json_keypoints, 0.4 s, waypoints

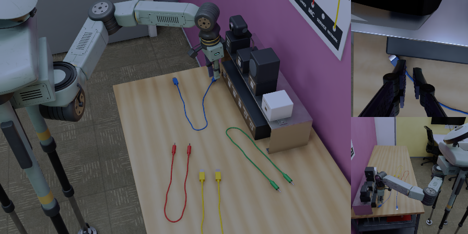R 750 141 47, 12 2 -99, 14 -99 0, 11. Base. Camera 388 -1043 1081, 12 69 -71, 97 -23 -6
{"arm": {"points": [736.6, 139.4, 166.3, 748.3, 156.6, 47.1, 752.5, 126.1, 47.1]}, "base": [0.0, 0.0, 0.000]}

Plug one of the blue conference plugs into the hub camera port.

{"arm": {"points": [734.2, 142.2, 167.6, 738.5, 169.0, 48.3, 755.1, 125.2, 48.3]}, "base": [-0.7, -0.2, 0.000]}
